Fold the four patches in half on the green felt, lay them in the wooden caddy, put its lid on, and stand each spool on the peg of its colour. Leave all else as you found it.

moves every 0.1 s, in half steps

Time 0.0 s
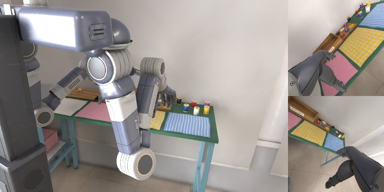C523 R517595446500600500549500587096t515488623i521606624m504606625r487607622l472604602e495605378 L449619521500600500451500413096t515512623i521394624m504394625r487393622l472396602e388609454

R497500499 L497498499
B502504503
B507513512
R496498501 B513525523
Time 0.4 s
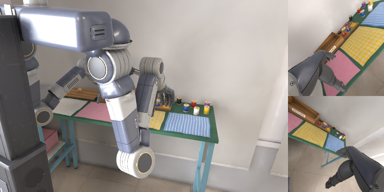C523 R515595451499600501547500588096t515488623i521606624m504606625r487607622l472604602e494605382 L445618524499600500453500412096t515512623i521394624m504394625r487393622l472396602e386609456

L492504507 B518537533
B522547541
B524553546
B525554548
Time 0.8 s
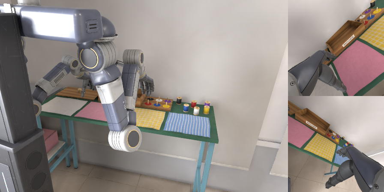C523 R496595478500600500537500593096t515488623i521606624m504606625r487607622l472604602e484605408 L419619544500600500463500407096t515512623i521394624m504394625r487393622l472396602e367609468

B524552547
B522547543
B518540535
B513529526
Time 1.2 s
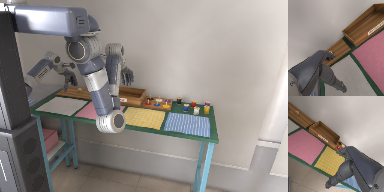C523 R469594509500600500524500597096t515488623i521606624m504606625r487607622l472604602e469605435 L383619562500600500476500403096t515512623i521394624m504394625r487393622l472396602e345609480

B508517515
hold
hold
hold
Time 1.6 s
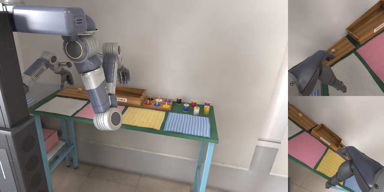C523 R467594511500600500523500597096t515488623i521606624m504606625r487607622l472604602e465605440 L380619563500600500478500403096t515512623i521394624m504394625r487393622l472396602e340609481

hold
hold
hold
hold
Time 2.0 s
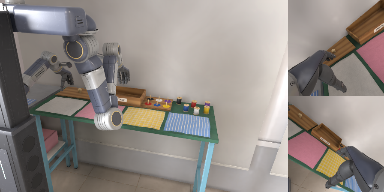C523 R466595511500600500522500597096t515488623i521606624m504606625r487607622l472604602e465605440 L380619564500600500478500403096t515512623i521394624m504394625r487393622l472396602e341609482

hold
hold
hold
R498502498 L498502498
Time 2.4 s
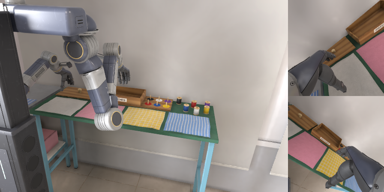C523 R467595511500600500522500597096t515488623i521606624m504606625r487607622l472604602e465605440 L380619563500600500478500403096t515512623i521394624m504394625r487393622l472396602e340609482

R498514498e502514500 L498514500e500514502
R498530498e506530501 L498530500e500532502
R500544498e496544500 L500542498e500542500
R500548498e482548498 L500548498e500542496
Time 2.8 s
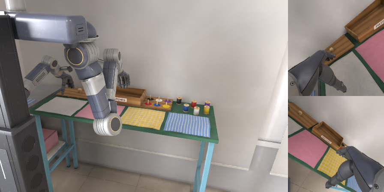C523 R467602511500600500523500597096t515488623i521606624m504606625r487607622l472604602e464611440 L380626564500600500478500403096t515512623i521394624m504394625r487393622l472396602e340615481

R498548498e480546498 L498548498e498542496
R498538498e502540500 L498540498e500540500
R500524498e531528505 L498524498e503536508
R500508498
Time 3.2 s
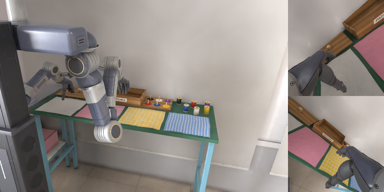C523 R467610511500600500523500597096t515488623i521606624m504606625r487607622l472604602e464619440 L380634564500600500478500403096t515512623i521394624m504394625r487393622l472396602e340624481

hold
L500498498
hold
hold
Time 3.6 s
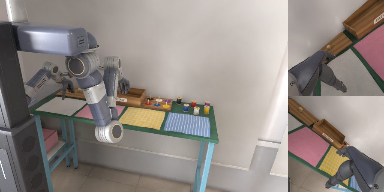C523 R467609511500600500523500597096t515488623i521606624m504606625r487607622l472604602e465620440 L380634564500600500478500403096t515512623i521394624m504394625r487393622l472396602e340624482

R484506503500498500500t500506501i500494501m500493500r500493500l500495503 L492502497500502500500t500494501i500506501m500507500r500507500l500505503
R467512509t500512501i500488501m500488500r500488500l500491505 L483502494t500489501i500512501m500512500r500512500l500509505
R457516512500496500500t500512501i500486501m500488500r500488500l501491504 L477502490500504500500t500488501i500514501m500512500r500512500l501509504
R451518515t500512500i500489500m500488500r500488500l501490504 L475504488t500488500i500511500m500512500r500512500l501510504
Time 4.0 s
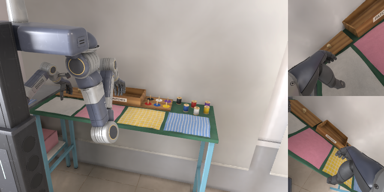C523 R460612514500600500520500598078t515500624i521592626m504594625r488594622l472595607e460621441 L376634562500600500475500403078t515500624i521408626m504406625r488406622l472405607e340624479

R447518517500494500500t500512500i500489500m500488500r500488500l500492503e476508502 L473504488500504500500t500488500i500511500m500512500r500512500l500508503
R443520517502494500500t500512500i500489500m500488500r500488500l500487502e507498493 L473504486500506500500t500488500i500511500m500512500r500512500l500513502
R439524518502494500500t500512500i500489500m500488500r500488500l500486501e514496495 L471506487500506500500t500488500i500511500m500512500r500512500l500514501
R435526518500494500500t500511500i500488500m500488500r500488500e505500506 L467504487500506500500t500489500i500512500m500512500r500512500l500510500
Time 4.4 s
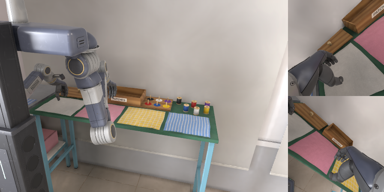C523 R447617518500600500516500599048t515515624i521578626m504578625r488578622l473578610e459622440 L370636560500600500472500404048t515485624i521422626m504422625r488421622l473422610e338625475

R430526521500494500500t500509500i500495500m500495500r500495500l500498499e493502513 L464504485500508500500t500491500i500505500m500505500r500505500l500502499
R426526523500492500500t500502500i500495500m500495500r500495500l500497500 L462506485500508500500t500498500i500505500m500505500r500505500l500503500
R424528523500492500500t500503500l500497500 L462506485500506500500t500497500l500503500
R424530525500492500500i500497500m500498500r500498500 L462506483500506500500i500503500m500501500
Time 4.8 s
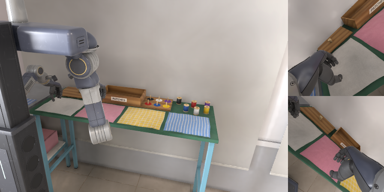C523 R433623523501600500511500599037t515520625i521572626m504572625r488572622l472575609e455623444 L363637557500600500467500406037t515480625i521428626m504428625r488428622l472425609e337624469

R424530525500492502500t501509498i500495499m500497499 L462506483500508500500t500491498i500505499m500502499
R426528523502494502500t500501500i500500499m500499500 L462506483500508500500t500499500i500500499m500501500
R428526523502494500500i500502500 L464506483500506500500i500498500
R428526523500492500500 L464506485500506500500
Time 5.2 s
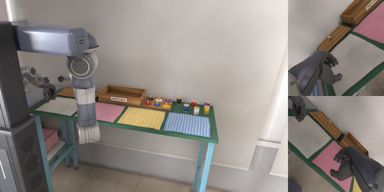C523 R416629528500600500506500600032t515524624i521570625m504571625r488572622l472574609e441624445 L355638554500600500462500408032t515476624i521430625m504429625r488428622l472426609e337624464

R430526523500492500500m500501500e436498498 L464506485500508500500
R434526520502494500500e452496502 L466504485500508500500
R440524520502496500500e454494500 L471504487500506500500
R441522518500494502500 L473504486500504500500
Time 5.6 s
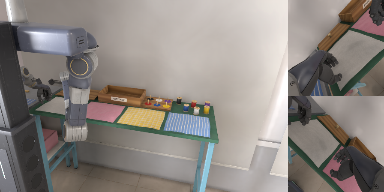C523 R400636534500600500501500600034t515523624i521571625m504572625r488572622l472574609e428623445 L347639551500600500456500410034t515477624i521429625m504429625r488428622l472426609e338624461

R447520515500494502500 L475504488500504500500
R453518514502496500500 L477504488500504500500
R459516514502496500500 L481504490500504500500
R467512509 L483502492500504500500
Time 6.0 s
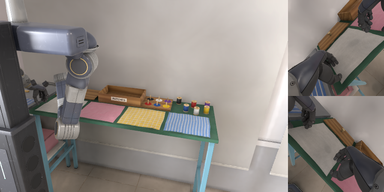C523 R390640537500600500497500600034t515523624i521571625m504572625r488572622l472574609e419621446 L342640549500600500454500411034t515477624i521429625m504429625r488428622l472426609e339623460

R480506504 L491500495
hold
hold
hold
